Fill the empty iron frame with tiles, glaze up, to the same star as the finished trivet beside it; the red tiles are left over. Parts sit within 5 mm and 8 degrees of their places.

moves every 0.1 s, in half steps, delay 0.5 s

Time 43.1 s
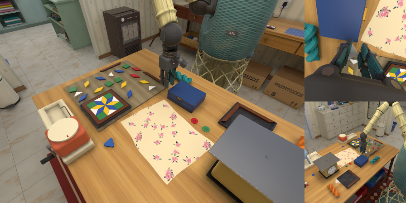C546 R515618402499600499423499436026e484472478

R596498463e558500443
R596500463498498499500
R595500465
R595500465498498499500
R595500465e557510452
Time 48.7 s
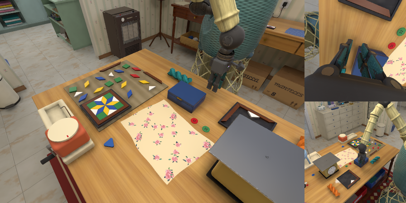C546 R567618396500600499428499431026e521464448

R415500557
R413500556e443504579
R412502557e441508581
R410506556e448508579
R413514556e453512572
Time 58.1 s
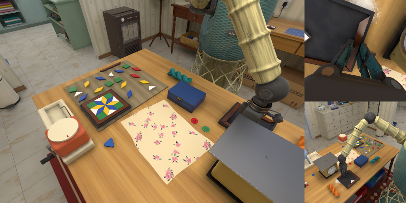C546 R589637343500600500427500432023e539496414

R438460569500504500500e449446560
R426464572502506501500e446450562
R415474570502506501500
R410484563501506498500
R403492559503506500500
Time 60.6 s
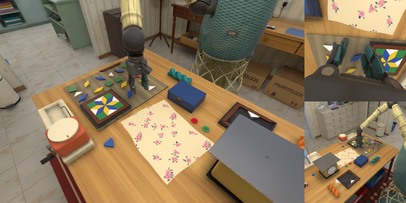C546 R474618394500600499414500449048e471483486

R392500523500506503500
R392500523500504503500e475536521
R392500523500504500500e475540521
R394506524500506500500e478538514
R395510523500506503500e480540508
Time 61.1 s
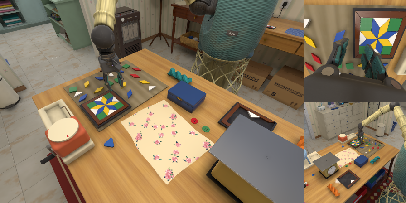C546 R444619400500600499411500454048e461492497

R396518524500506503500
R399526523499506502500
R408536522499506502500
R422542520500504503500
R441536514500502503500
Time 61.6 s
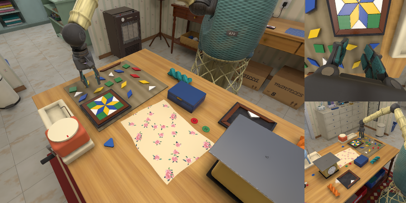C546 R416619406501600499409500458048e454502503

R459528510
R476516505499502502500
R489510502
hold
R503500500500500503500
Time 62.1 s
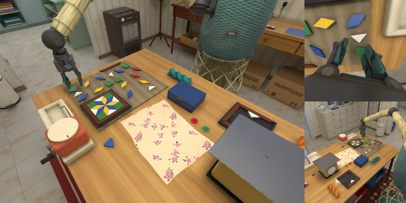C546 R386628414500600500407500464048e449515501

hold
hold
hold
hold
R503500500
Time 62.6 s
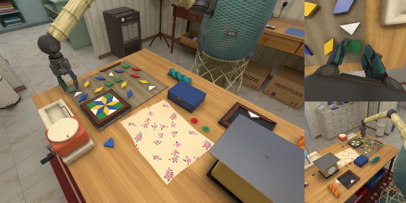C546 R379633415500600499406500465048e448520499

hold
R500500500
hold
hold
R503506500e495510504
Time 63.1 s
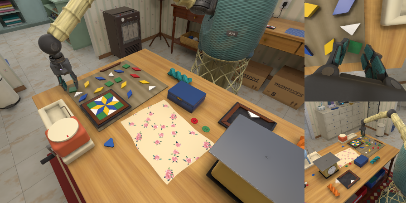C546 R380633415499600500406499465048e448520498

R503518502
R500522503
R499516502
R502506501
R503500500500500500486
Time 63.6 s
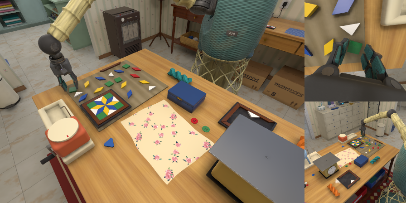C546 R379633415499600500406499465048e448520498

hold
hold
hold
R502496501
R502486501500500500494
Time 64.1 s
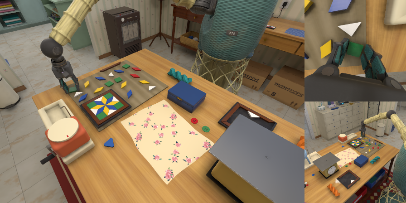C546 R379638416499600500406499465048e447523498

R503476500
R518466496
R540458489500498500500
R566446481500496500500
R586442476500496500500
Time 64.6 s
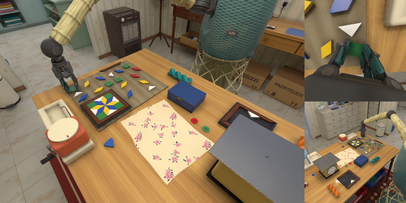C546 R380637415499600500406499465039e447523498

R607448471503494500500e521446512
R621460466503494500500
R625474464501494498500
R627484464501492498500e521462488
R625494467501492498500
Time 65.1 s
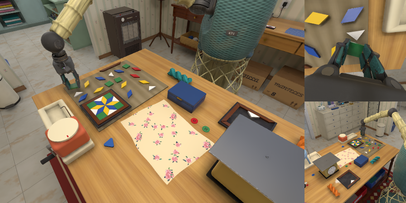C546 R387628413499600499407499463039e449514501

R622500467500494497500
R618502467500494497500e525468469
R621502466500494497500e529470464
R625500467500494500500e533468457
R628498466500492500500
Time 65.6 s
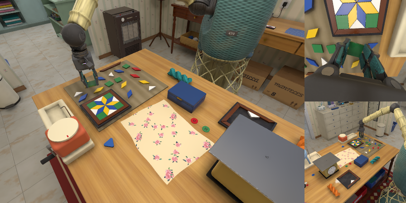C546 R419618404499600500409499458039e456499501

R626498465500492497500
R622500467500494497500e540474448
R623500466500494500500e543476444
R623498466500494500500
R623498466500494497500
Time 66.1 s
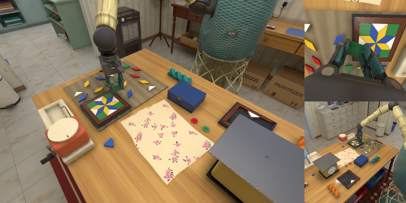C546 R453619395499600500412499453039e465489491

R623498466500492497500
R622500465500492500500e557486438
R623500466500494500500
R623500466500494497500
R623498466500494497500
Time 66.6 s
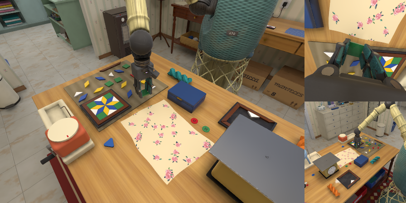C546 R487619385499600500415499447039e478481474

R623500466498494499500e565494441
R622500465500492500500e565500441
R621502466500492500500e569502442
R622506465498494499500
R619516465498494499500
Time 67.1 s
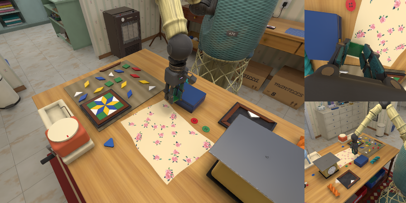C546 R521619375499600500419499441039e495476457

R615526467500494497500
R607540468500494497500e569532439
R590548474500494500500e562538441
R568544480
R549536486498498499500
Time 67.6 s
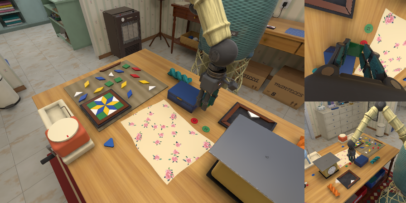C546 R556619366499600499423499436039e516475440

R531522491
R515512496498498499500
R507504497
hold
hold
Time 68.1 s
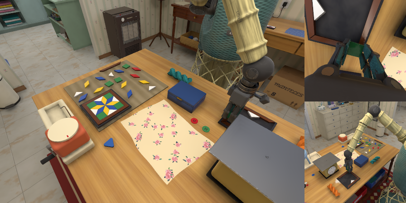C546 R582630358499600500426499432039e535483423

hold
hold
R499500502
R497500500
hold
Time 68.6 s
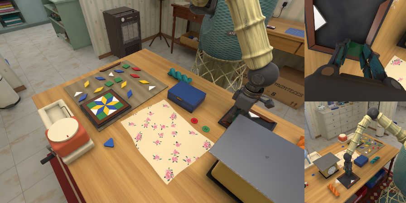C546 R587634357500600499427499431039e539486420

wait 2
R499504502
R499508502
R499510502
R499508502
R497506500
R493504500
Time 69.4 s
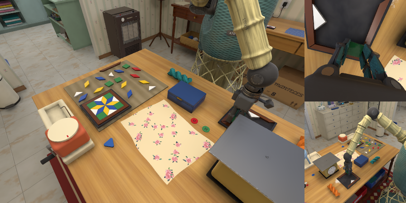C546 R587634357500600499427499431039e538486420

hold
hold
hold
R500500500500500500500
hold
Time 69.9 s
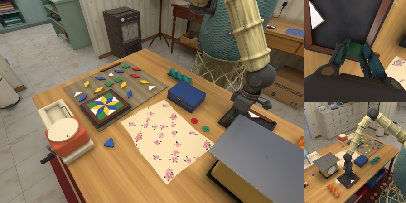C546 R586636357500600499427499431039e538487420

hold
hold
R500500500500500500510
R500500500500500500507
hold
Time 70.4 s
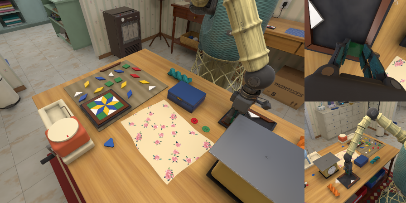C546 R586636357501600499427500431039e538487420

hold
R500498500
R500490500
R497480500502500501500
R488470506500500503503
R475464514
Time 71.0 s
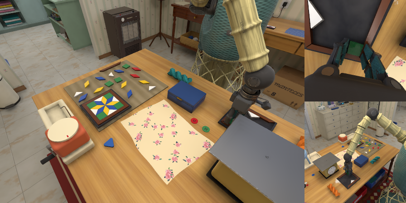C546 R586636357501600499427500431046e538487420

R455460524
R435458535501502498500
R422458543e431466558
R416464548500502500500e430468563
R412474550
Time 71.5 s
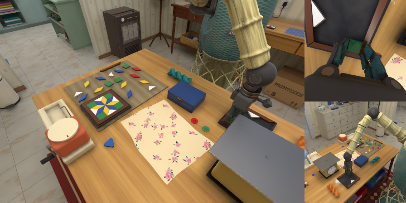C546 R585632357500600499427499431049e537485422

R410482549
R410490549502502501500
R410496549e439490554
R410498549502502501500e436494558
R410498549e442494559
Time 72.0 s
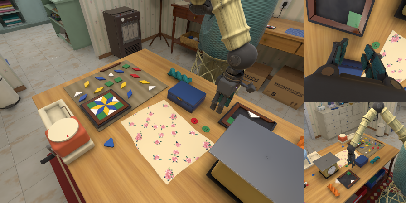C546 R567621367500600499426499432049e522475436

R412498550e445496559
R412498550500502500500e446498562
R409500550e447500563
R410500549502502501500e450504565
R413500548e452506566
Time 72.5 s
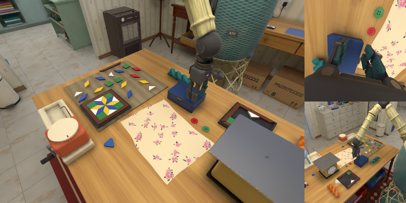C546 R542619381500600499425499434049e505471453

R410500549500502503500e452506569
R410498549
R410500549502502501500
R410500549e457514573
R410500549500502503500e459516574
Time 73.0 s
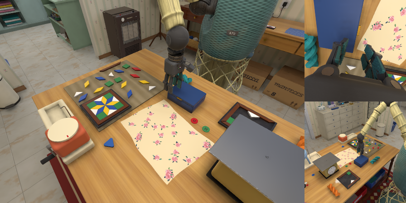C546 R516618395500600499424500435049e489471471

R410500549e465516573
R412500547500502500500e468518571
R412504547e469520567
R409508548500502503500e472522563
R409516548e473526557
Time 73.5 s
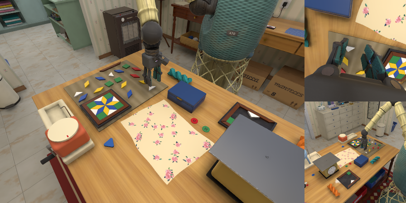C546 R492619409500600499423500436049e476474491

R410524549502502501500e474532550
R417532544e474534540
R425540539500502503500e476534530
R439540533
R456532523
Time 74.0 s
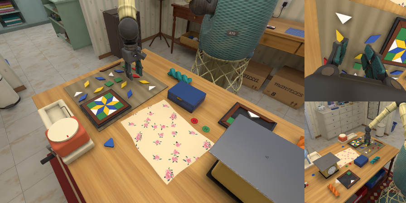C546 R466620423500600499422499437049e466480512

R473520513
R485510507
R495504504
R502502501500502500500
R503500500
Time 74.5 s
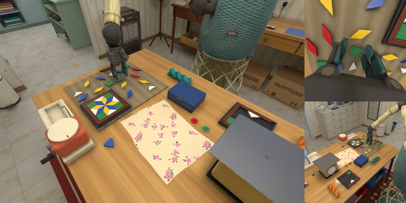C546 R445629435500600499421499438049e459490523

hold
hold
hold
hold
R503498500
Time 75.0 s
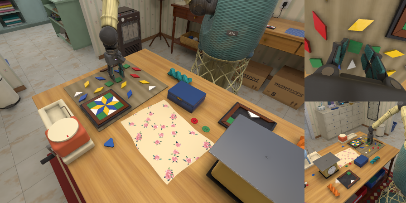C546 R441633437499600499421499439049e457493524

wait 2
R503508500
R503518500
R503520500
R500516500
R500508500
Re496506502
hold
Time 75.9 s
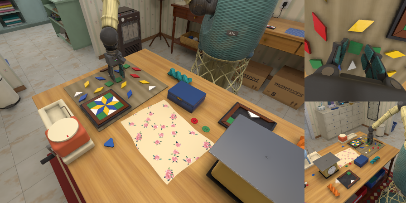C546 R441634437499600499421499439049e457493523

hold
R503500500500498500485
hold
hold
R500498500
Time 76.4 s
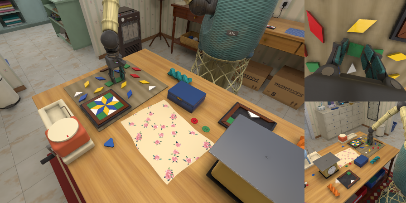C546 R441637437499600499421499439049e456494521

R500496500
R500486500502500501494
R506476499
R516466495
R531460488e514478505
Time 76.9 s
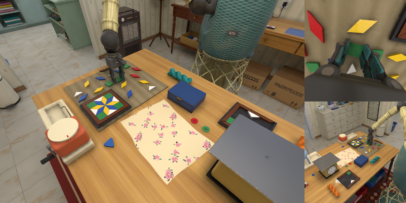C546 R441637437500600499421499438039e456495521

R552454479
R572450473
R585454468500498500500e529458477
R592462465e527464470
R596474463e529466457
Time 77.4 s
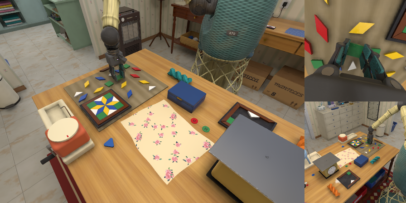C546 R443632436499600500421499438039e458491522

R596484463500498497500
R596492463
R596494463e530476438
R596496463500498500500e532478435
R594498462
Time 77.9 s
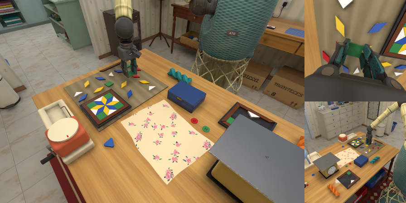C546 R465620428498600500422498438039e465481516

R594500462500498497500
R594500462e541486433
R596500463498498499500e544486433
R596500463e546488432
R594498462
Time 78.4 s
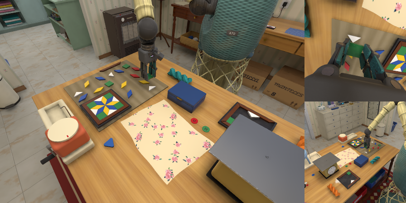C546 R491618418498600500423499436039e475472499

R594498462500498497500
R594500462
R594500462500498500500e557496435
R595500460e556498439
R595500460
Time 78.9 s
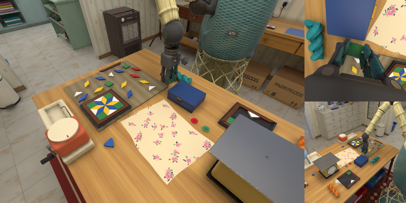C546 R517619407499600500424499435039e488467479

R594500462500498497500
R594500462
R594500462498498499500
R594502462e561508450
R594504462e558514451
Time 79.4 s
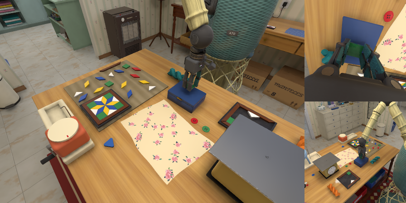C546 R544619397499600500425499434039e505465460

R593510464500498497500e561516450
R593518464e565522448
R593528464498498499500e570528444
R586540466e570536444
R577548469e566540446
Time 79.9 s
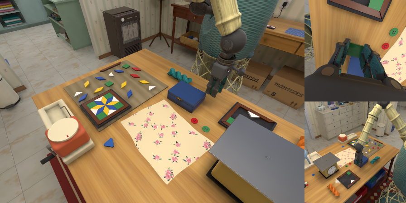C546 R570619386499600500426499433039e523466445

R559542476
R542530483498498499500
R524520490
R512512494
R504506498500500500500
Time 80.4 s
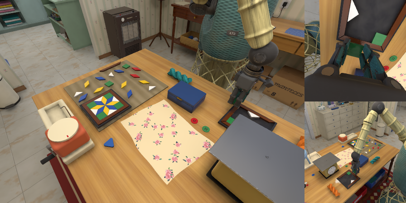C546 R595627376500600500427500432039e542472430

hold
hold
hold
hold
R499500502
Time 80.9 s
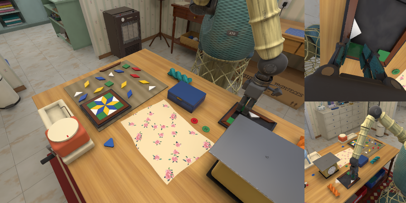C546 R604634373500600499427500431039e552479422

hold
hold
R500500500
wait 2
R501502498
R502502497500502500500
R503504500
R502504501
R500506500
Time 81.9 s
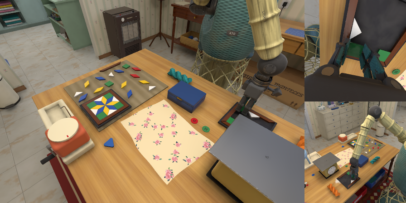C546 R604634373500600499427500431039e552479422

R500506500
R504506505
R506506509
hold
hold
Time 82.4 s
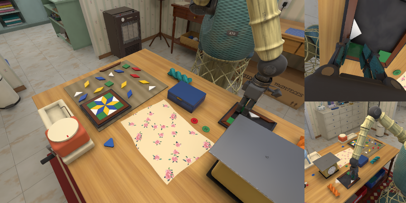C546 R604635373500600499427500432039e553480422

hold
R502500501500500500510
R502500501500500500507
hold
hold
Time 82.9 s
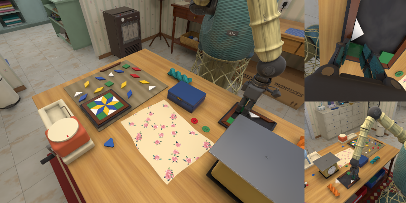C546 R605636374500600499427499432039e554480421

R500494500
R500482500
R492470504500502500481
R479464512500504500500
R462462522500508500500e467468533
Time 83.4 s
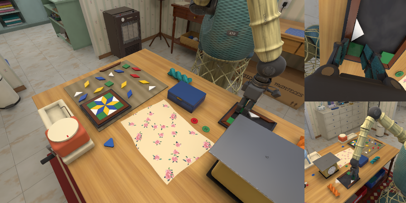C546 R605636374500600499427500432046e554480421

R443460531502514501500e457460543
R427460539502518501500e451458551
R417462546500520500500e448456559
R413470548500522500500e449460560
R413480548502522501500e453466555
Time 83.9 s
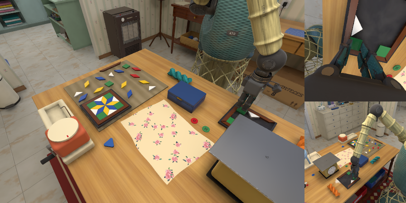C546 R602629375500600499425499433027e551476425

R412488550502522501500e456472550
R412492550502522501500e459474547
R413496548502522501500e462480546
R412498547502522501500e463482545
R412500547502522501500e463484545
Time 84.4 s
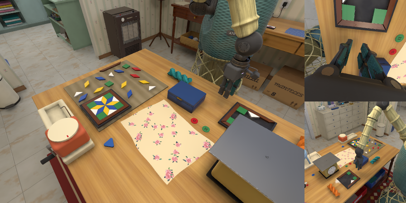C546 R580620387500600499414499448027e538464440

R412500547500522503500e464486546
R412500550500522503500e463488547
R413498548500522500500e463488547
R413500548500522500500e463490547
R412500547500522503500e463494547
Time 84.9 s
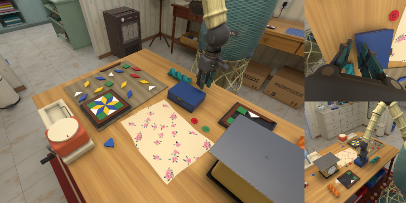C546 R556618401500600500405500468027e526458453

R412500547500520503500e465496549
R412498547502522501500
R413500548502522501500
R412500547500522503500
R412500547500522503500e466502554
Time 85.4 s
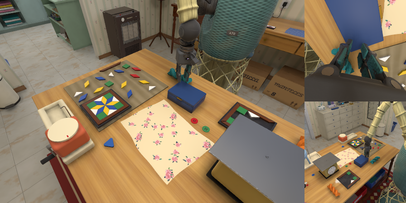C546 R531619415500600499401500489027e514455467

R413498546502522501500
R410498546502522501500
R409498548500522503500
R412498547500522503500
R413498546500522503500e469510554
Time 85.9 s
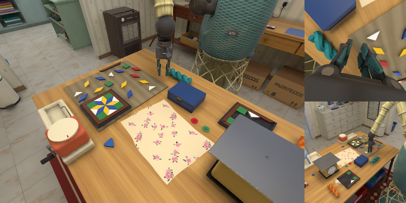C546 R506619428500600499400500509027e503454483

R410500546502522501500
R409500548502522501500
R410500546502522501500
R410498546502520504500e480514545
R412502547502522504500
